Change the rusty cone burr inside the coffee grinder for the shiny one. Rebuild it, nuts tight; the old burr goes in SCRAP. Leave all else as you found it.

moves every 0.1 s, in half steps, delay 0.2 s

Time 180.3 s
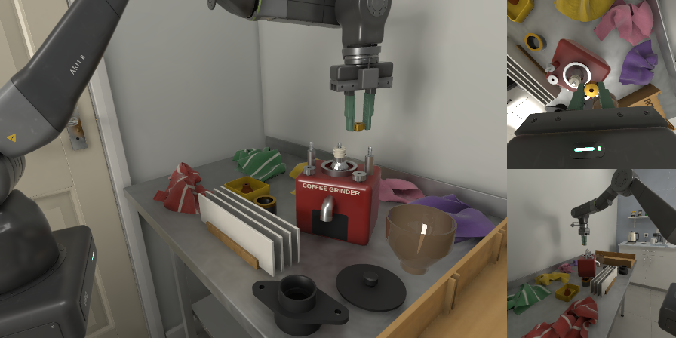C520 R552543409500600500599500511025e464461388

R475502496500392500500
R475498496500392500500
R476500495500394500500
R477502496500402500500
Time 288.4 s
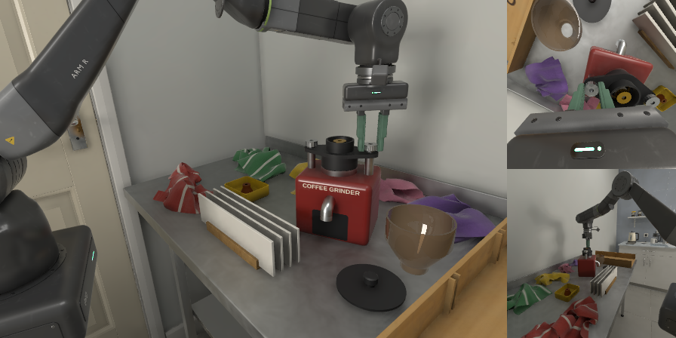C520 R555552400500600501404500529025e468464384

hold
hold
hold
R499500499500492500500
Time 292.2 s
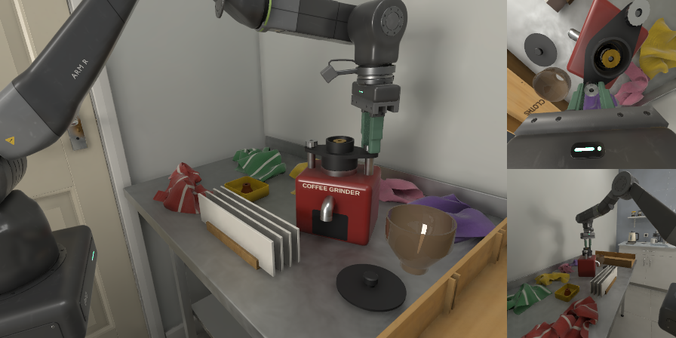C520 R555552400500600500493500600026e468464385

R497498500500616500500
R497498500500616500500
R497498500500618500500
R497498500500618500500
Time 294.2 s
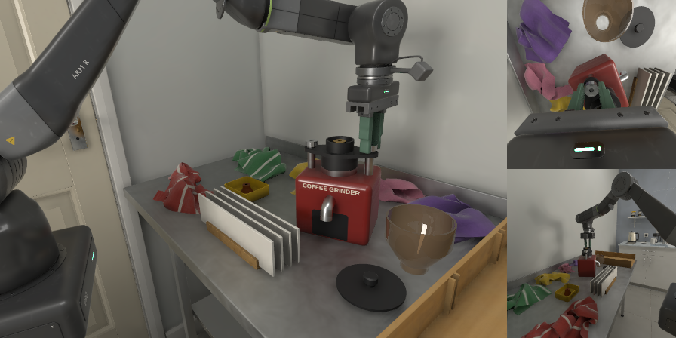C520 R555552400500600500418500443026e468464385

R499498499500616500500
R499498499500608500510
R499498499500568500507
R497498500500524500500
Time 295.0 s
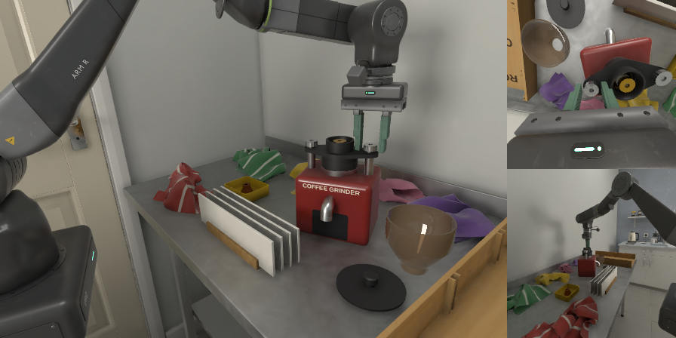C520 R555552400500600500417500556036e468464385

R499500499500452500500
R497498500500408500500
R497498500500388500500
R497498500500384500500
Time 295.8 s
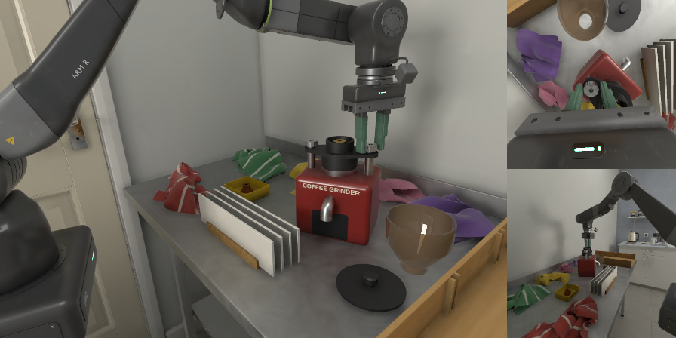C520 R555552400500600500409500458033e468464385

R499498501500384500500
R499498499500384500500
R497498500500382500500
R497498500500382500500
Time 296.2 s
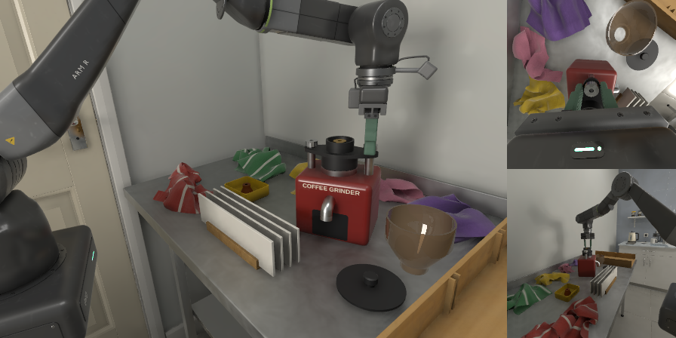C520 R555552400499600500475500403033e468464385

R497498500500384500500
R499498499500384500500
R499498499500384500500
R499500499500384500500
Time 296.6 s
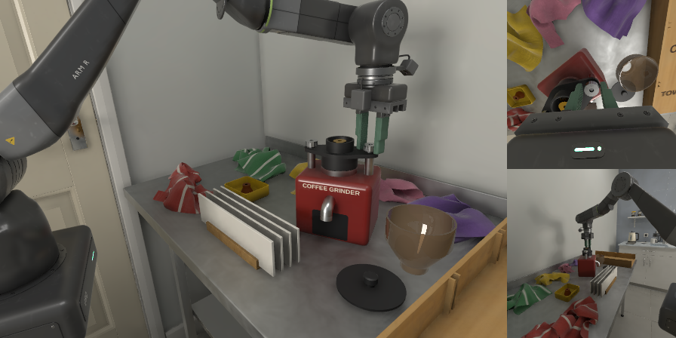C520 R555552400499600500560500420033e468464385

R497500500500384500500
R499498501500384500500
R499498501501384499500
R499498499501384499500
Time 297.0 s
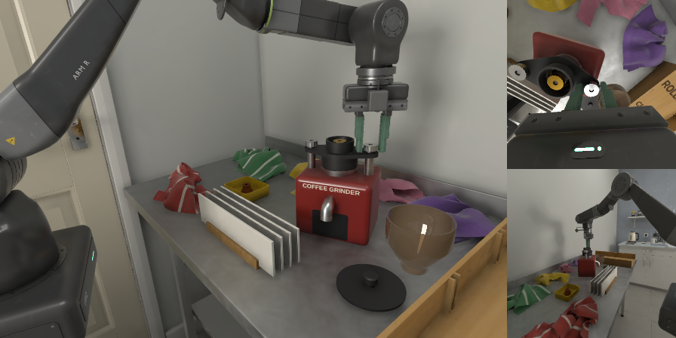C520 R555552400499600499600501495033e469465385

R499498499499382499500
R499498499499382499500
R497498500500384500500
R497498500500392500483
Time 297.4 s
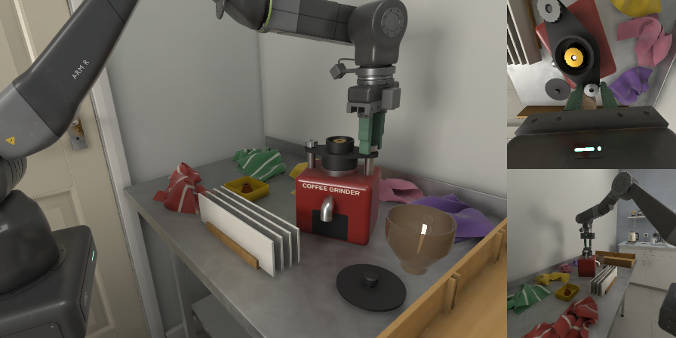C520 R555552400500600499566500575033e468464385

R497498500500426500500
R499498499500466500500
R499498499500490500500
hold
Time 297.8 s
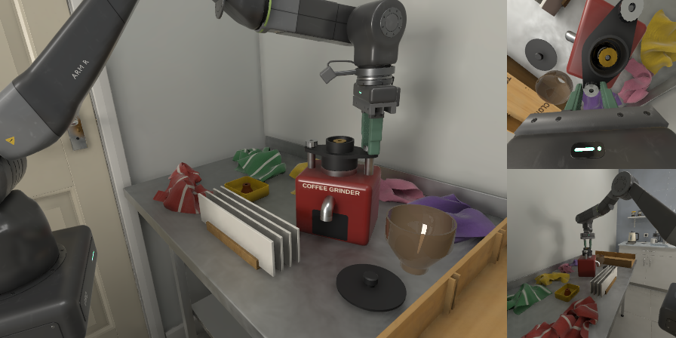C520 R555552400500600500498500600029e468464385

hold
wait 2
R499498499500546500500
R499498499500592500500
R499498499500608500500
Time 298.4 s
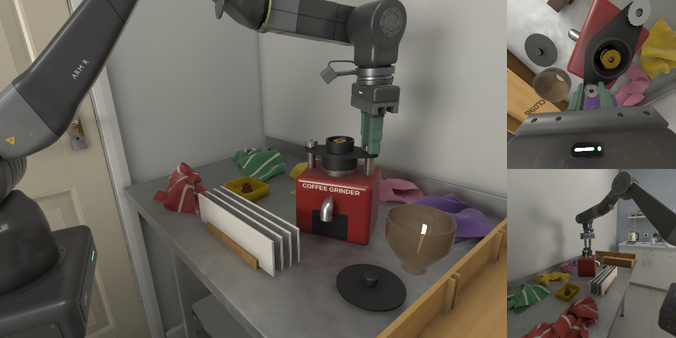C520 R555552400500600500493500600025e468464385

R499498499500608500500
R499498499500608500500
R499498499500610500500
R499498499499610499500
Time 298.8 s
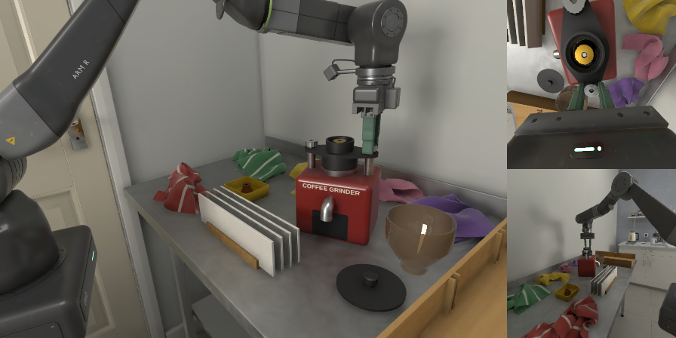C520 R555552400500600500563500577025e468464385

R499498499499610499500
R497498500500608500500
R497498500500608500500
R497498500500610500500
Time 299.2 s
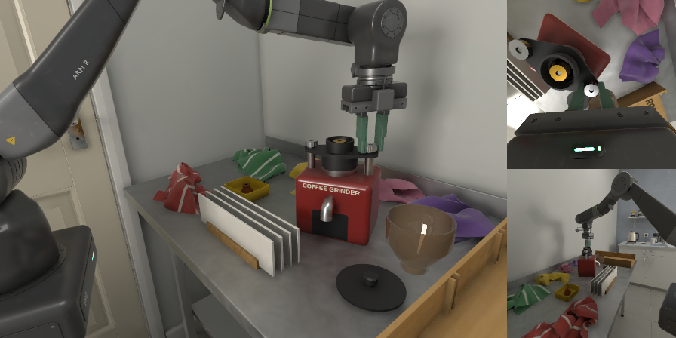C520 R555552400500600499600500505025e468464385

R497498500500610500500
R499498499500608500500
R499498499500608500500
R497498500500610500500
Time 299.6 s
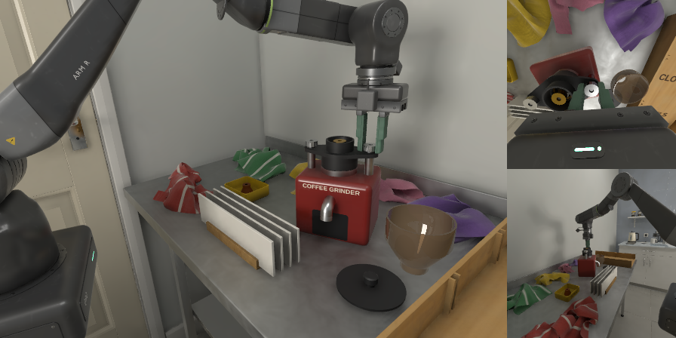C520 R555552400499600500571500430025e469465385

R497498500500610500500
R497496500500610500500
R497496500500608500500
R497496500500606500500
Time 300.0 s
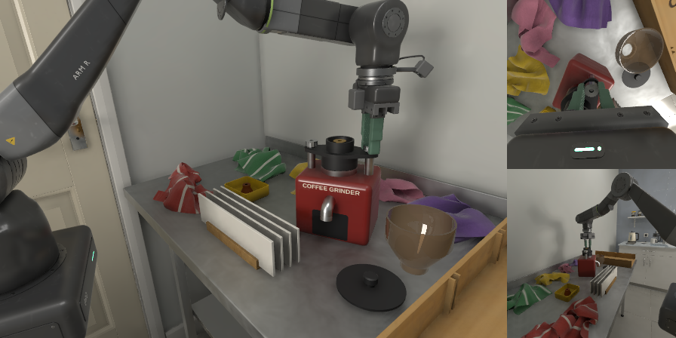C520 R555553400499600500496500400025e469465385

R497496500500606500500
R499496499499604499500
R499496499499602499500
R497496500500598500500
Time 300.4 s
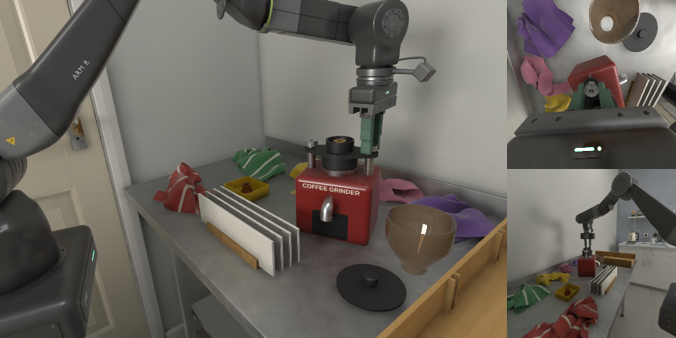C520 R555553400499600501425500434025e468464385

R497498500501592499490
R499498499501586499490
R499498499500578500490
R497498500500574500500
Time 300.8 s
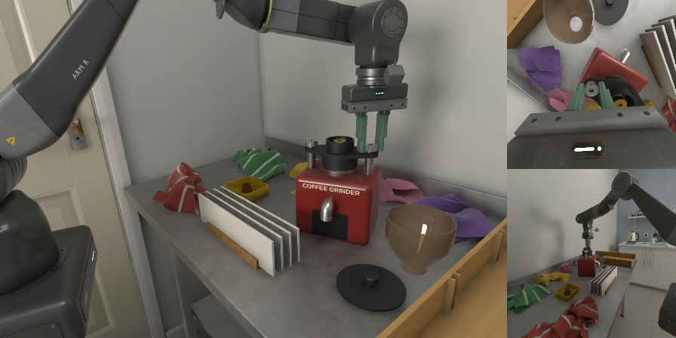C520 R555552400500600500400500500025e468464385

R497498500500572500500
R499498499500566500500
R497498500500556500500
R497498500500532500500
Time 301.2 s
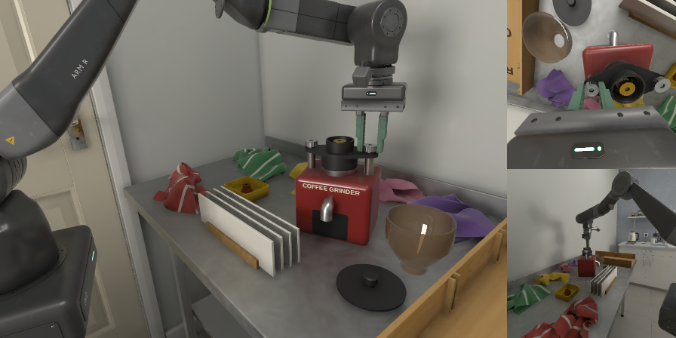C520 R555552400500600500415500553026e468464385

R499498499500514500500
hold
hold
hold
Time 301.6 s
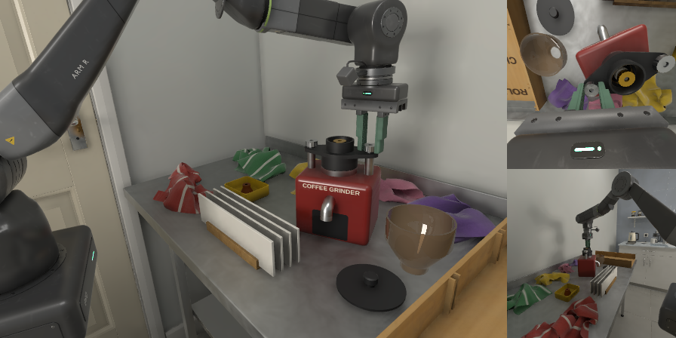C520 R555552400500600500431500572025e468464385

hold
R497498500500522500500
R497498500500538500500
R497498500500528500500
hold
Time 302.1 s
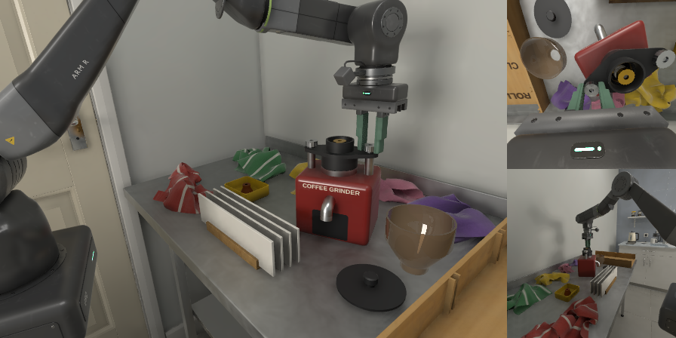C520 R555552400500600500438500579026e468464385

R499498499500504500500
hold
R499498499500502500510
R500498500500502500509
hold
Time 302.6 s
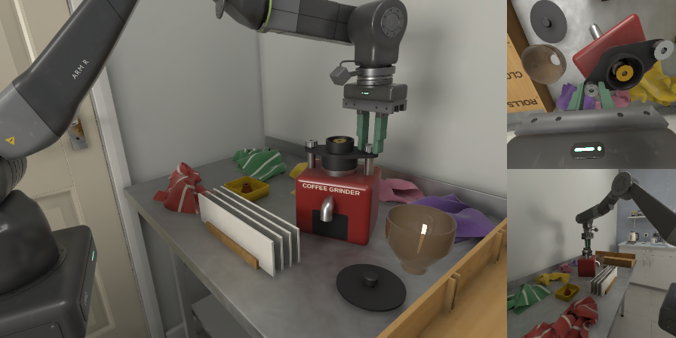C520 R555552400500600500445500583026e468464385

hold
R497496500
R497474500
R496450498501496499500
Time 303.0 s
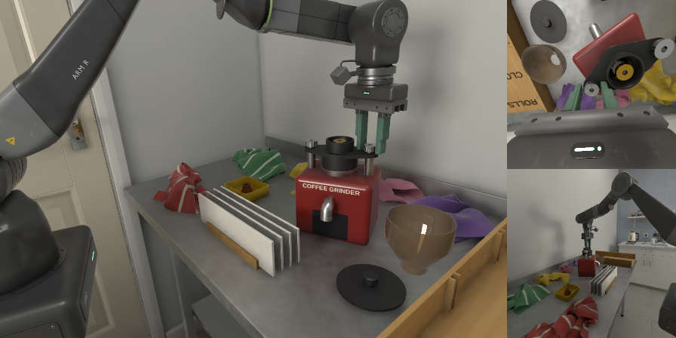C520 R555552400500600500445500584035e468464385

R497432494501480499500
R498428489500460500491
R498454483500434500500
R498490477500412500500
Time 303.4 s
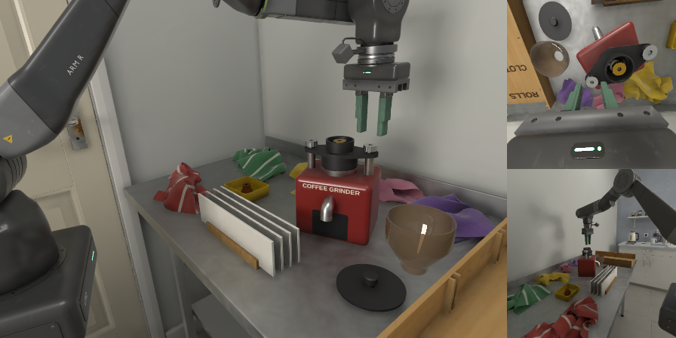C520 R555541399500600501437500577026e466461384

R498516474500400500500
R500526473499396499500
R498528474499396499500
R498528474500396500500
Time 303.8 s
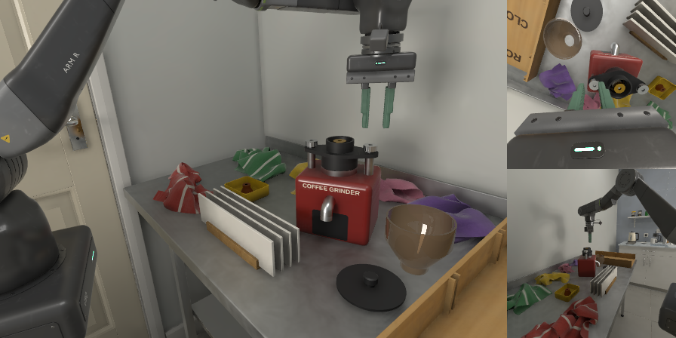C520 R555540394500600501402500521026e465460381

R497528473500396500500
R497528473500396500500
R498526474500396500500
R498528474500396500500
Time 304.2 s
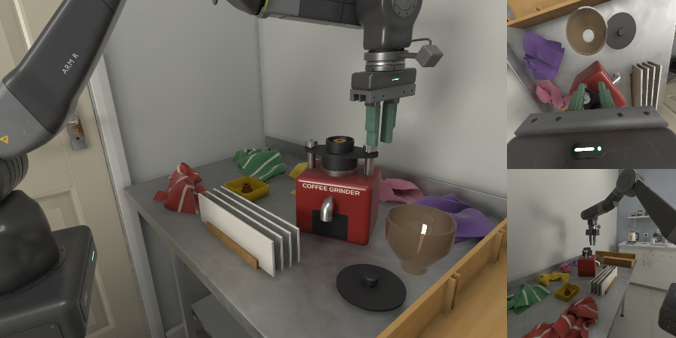C520 R555546389500600501416500445026e467460379

R498528474499396499500
R498526474499394499500
R498526474500394500500
R497528473500396500500
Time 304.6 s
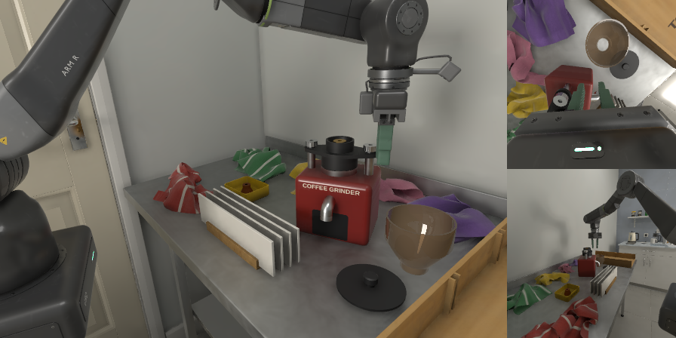C520 R555553383500600500481500402026e468461377

R498528474500396500500
R498528474500396500500
R498534477499402499500
R498540480499414499500
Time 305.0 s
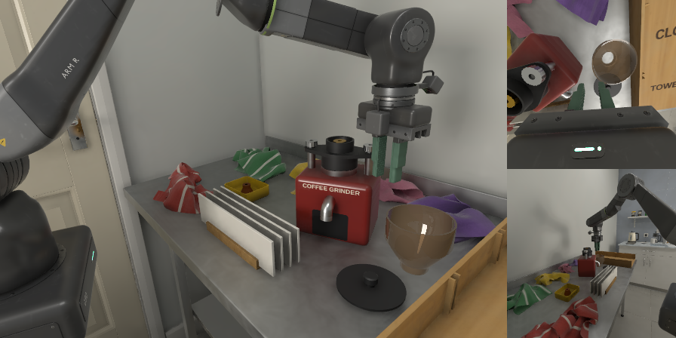C520 R555559377499600500557501418026e470463374

R498544486500444500500
R499544493500474500500
R499528499
R497508500499498499500
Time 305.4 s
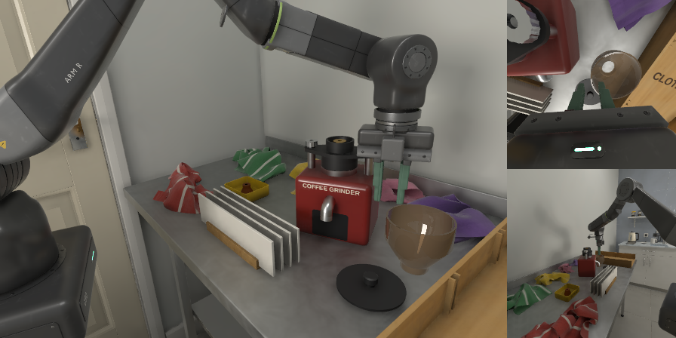C520 R555569373499600500591501458026e473466373

hold
R499496501500500500500
hold
hold
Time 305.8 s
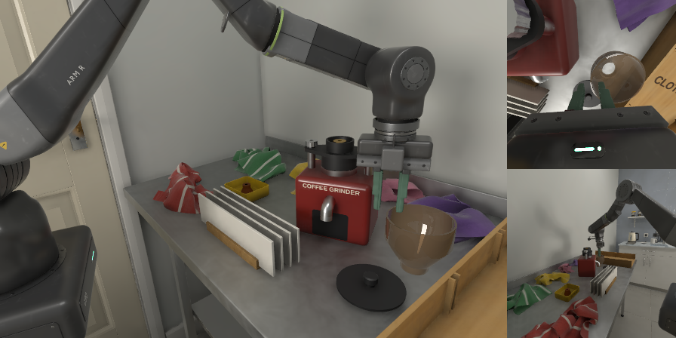C520 R555571373500600499592500460026e474467373

hold
R497498500
R497510500
R496528501
R496542501
R497546500
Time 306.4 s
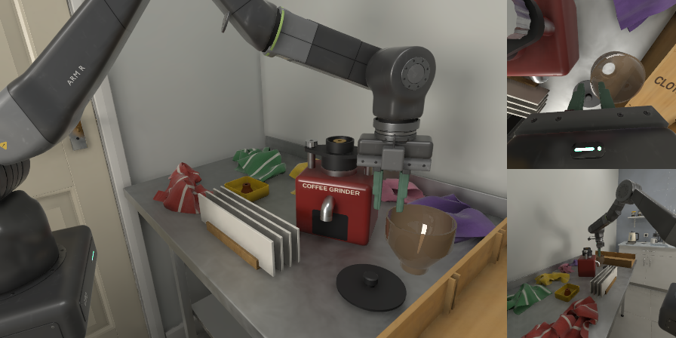C520 R555572373500600500592500460026e474468373

R497536500501500499500
hold
hold
hold
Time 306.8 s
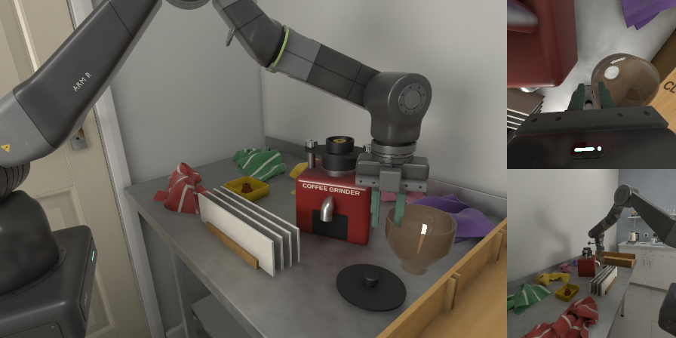C520 R555581373500600500592500460026e477471374

R499498501500500500494
hold
hold
hold
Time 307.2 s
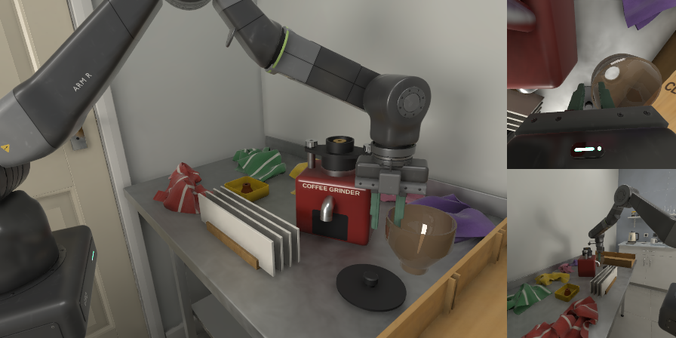C520 R555582373500600500592500460026e477471374

R499498499500500500494
hold
R497498500500500500495
hold
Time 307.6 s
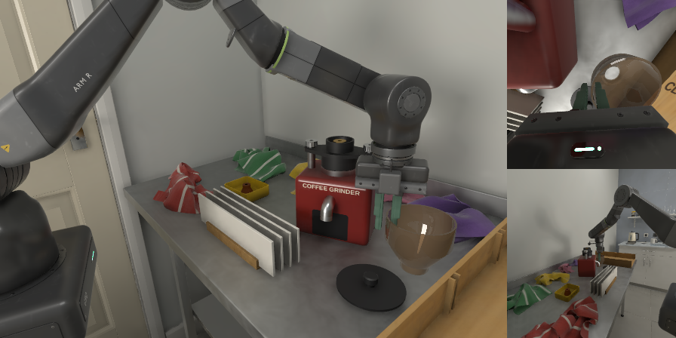C520 R555582373500600500592500460014e477472374

R499498501500500500497
hold
R497500500500500500497
hold
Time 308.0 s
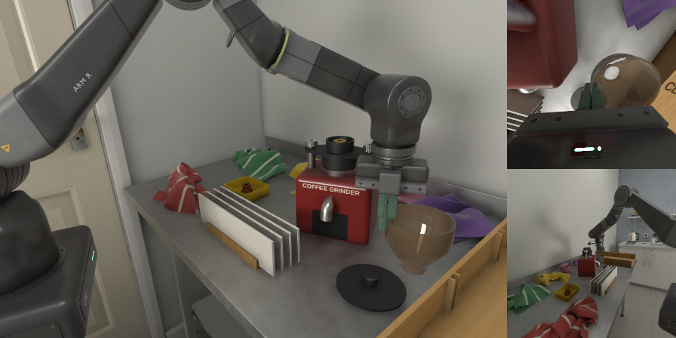C520 R555581373500600500592500460001e477472374

hold
hold
R497474500
R497444500
R500412500
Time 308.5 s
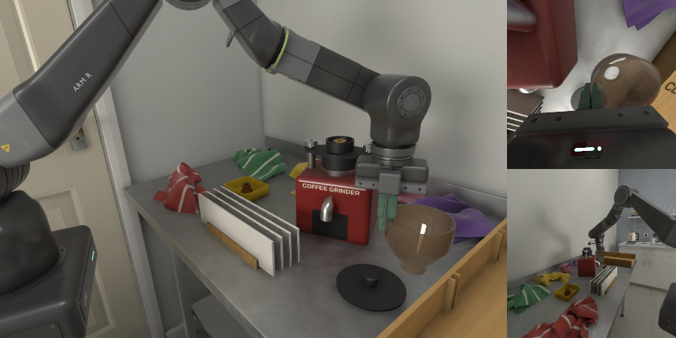C520 R555581373500600500592500460001e477471374

R499396501
R494390505499504499500
R492390512499506499500
R489394526500512500500
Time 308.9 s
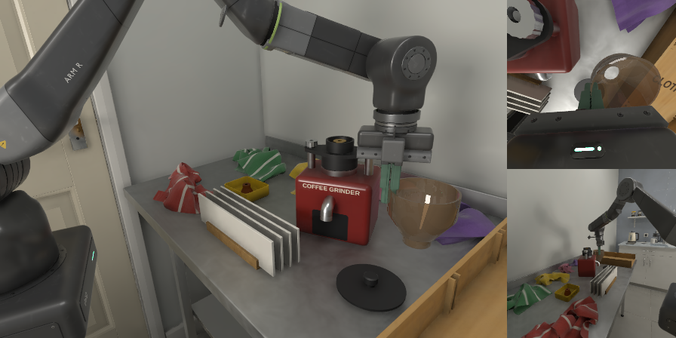C520 R555565373500600500592500460001e472464373

R484400539500518500500
R477412554500526500500
R470424571500534500500
R466442584500540500500
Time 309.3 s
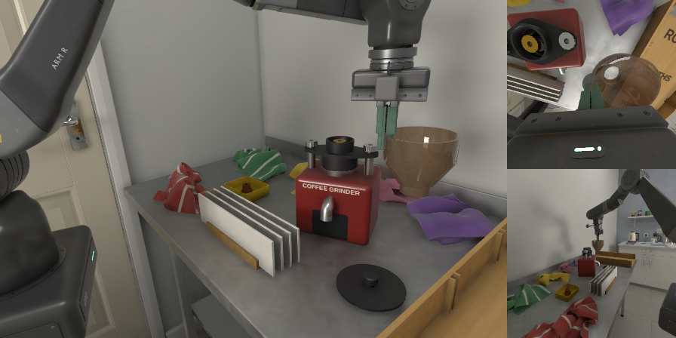C520 R553542379500600500587500451001e464456374

R463456592500544500500
R461468596500548500500
R460474598500548500500
R463480589501544499500
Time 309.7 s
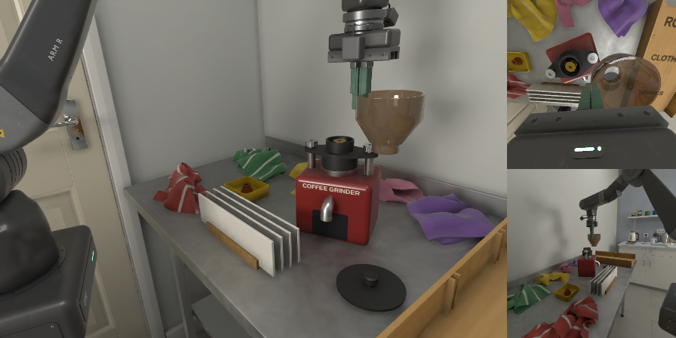C520 R546528397500600499569500428001e456452380

R467486577501538499500
R477506552501526501500
R486522526501514501500
R495520507
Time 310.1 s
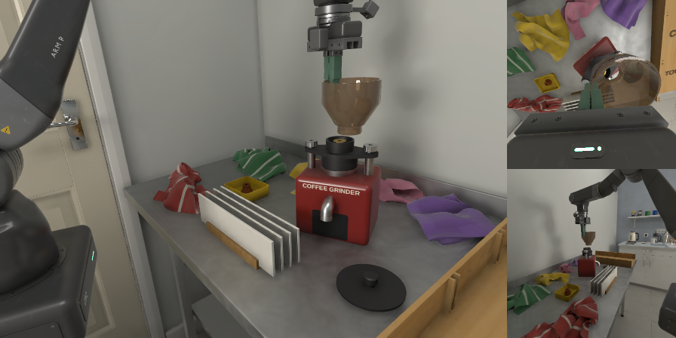C520 R538524416500600499542499409001e451450388

hold
hold
hold
R499506499
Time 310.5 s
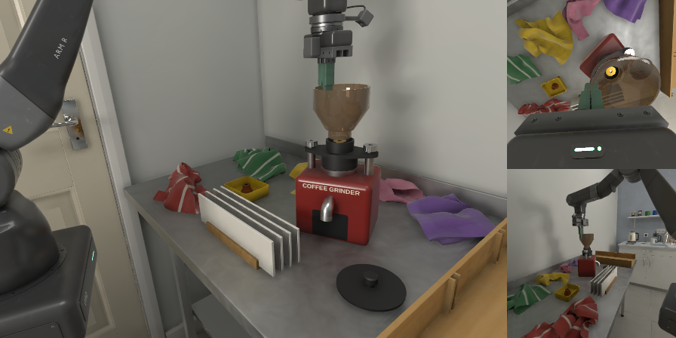C520 R537528420500600500536500407001e451451390

R499514499
R497518497
R497516497
R499516499
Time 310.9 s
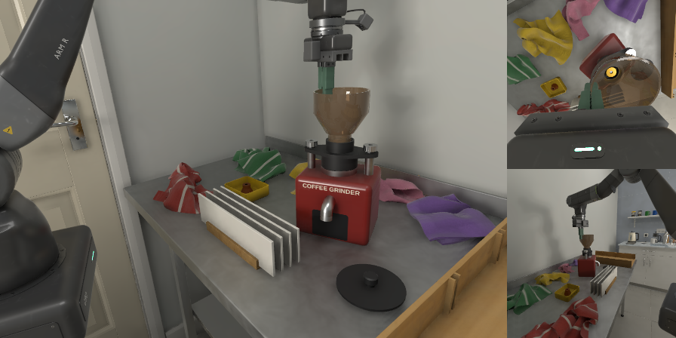C520 R537530420500600500536500407001e451451390

R499514499
R499508499
hold
hold
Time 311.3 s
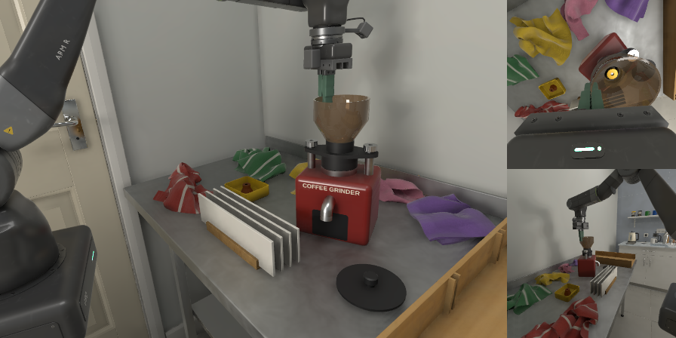C520 R537533420500600500536500407001e452452390

R499498499
hold
hold
hold
R499498499500500500525
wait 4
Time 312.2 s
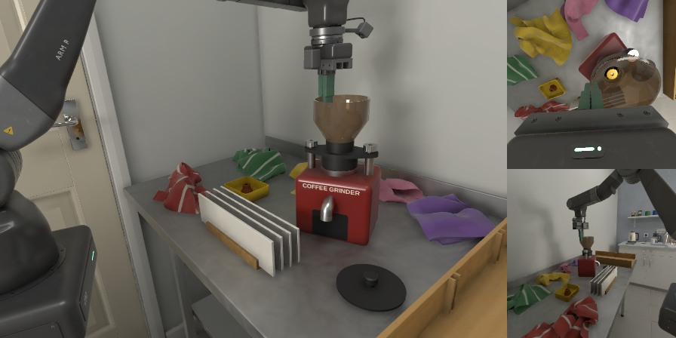C520 R537533420500600500536500407004e452452390

hold
R497490500
R497470500
R497444497
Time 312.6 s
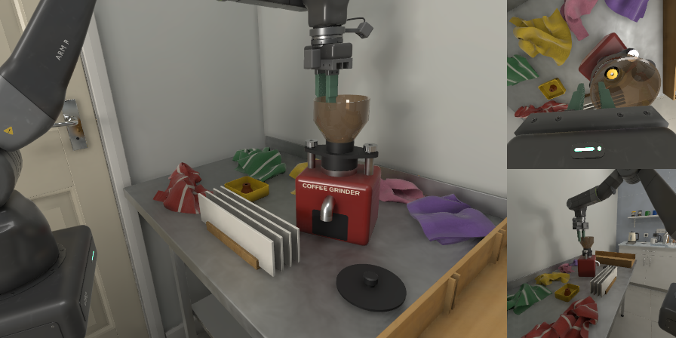C520 R537533420500600500536500407026e452452390

R497420491
R499416479
R502432458
R504462434500500500516
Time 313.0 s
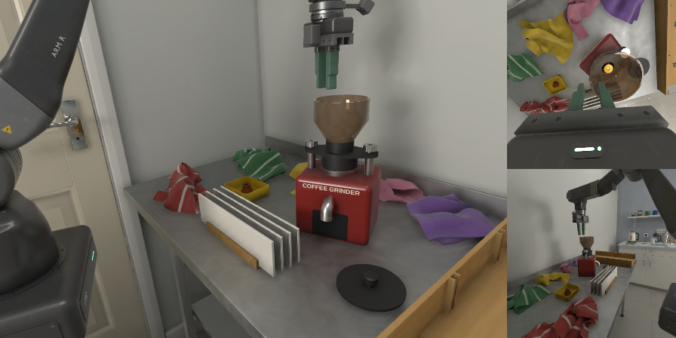C520 R537520419500600500536500407026e450450389

R507498414
R508524403
R507538401
R506540404
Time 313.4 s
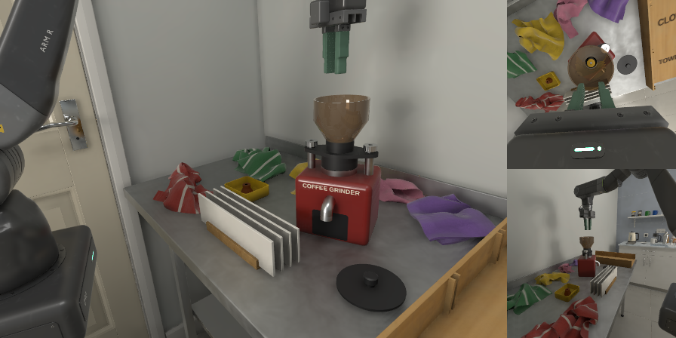C520 R538515403500600500536500407026e449447382

R505542405
R506544407
R506548412
R504554419
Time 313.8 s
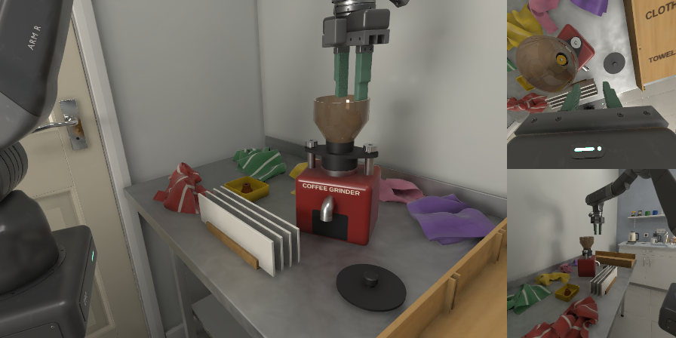C520 R540524382500600500536500407042e450445374

R503558429
R504564439
R503568451
R501570460
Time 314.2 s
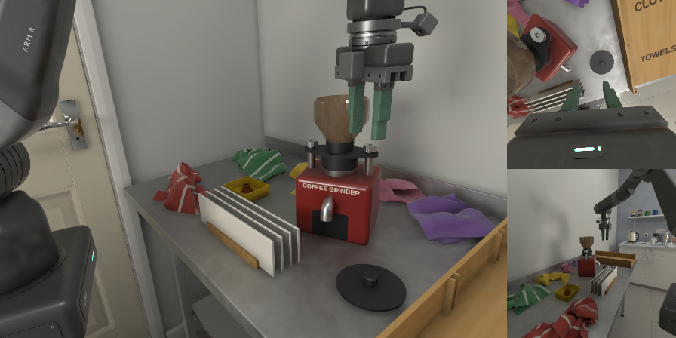C520 R541537365500600500536500407042e453447367

R500570470
R499570476
R499568484
R497566491
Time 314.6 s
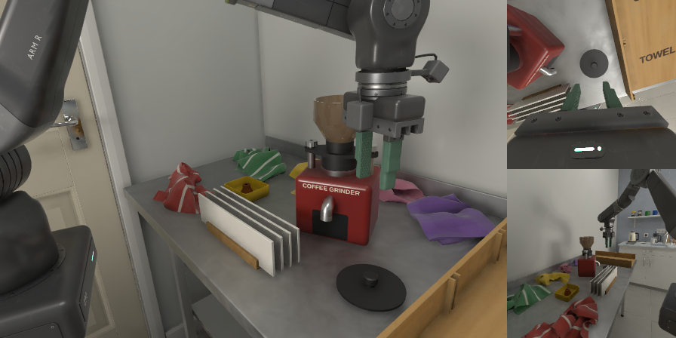C520 R542553357500600500536500407042e459451364

R499564496
R499562499
R497562500
R499562501
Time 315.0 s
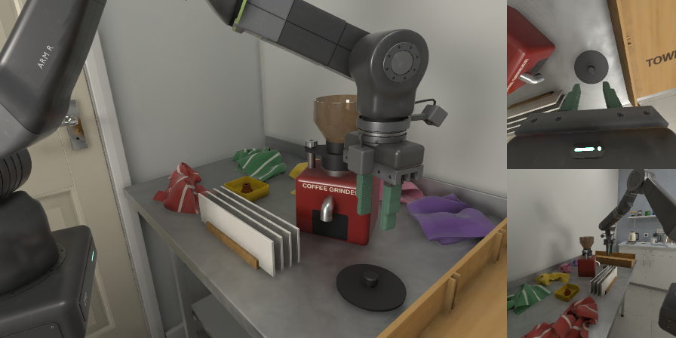C520 R542568355500600500536500407042e465456363

R499562501
R497560500
R497552500
R499540501
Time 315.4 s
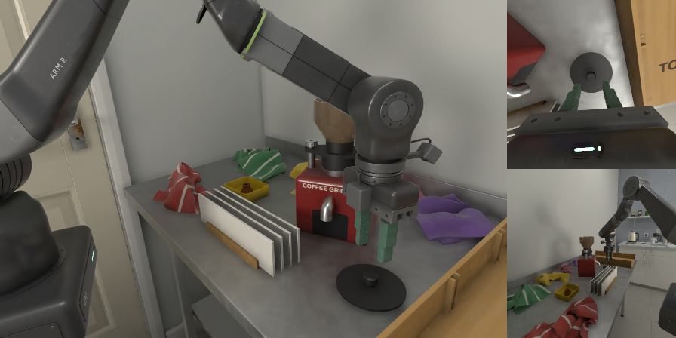C520 R542580355500600500536500407042e472462364

R499518501
R497502500
hold
hold
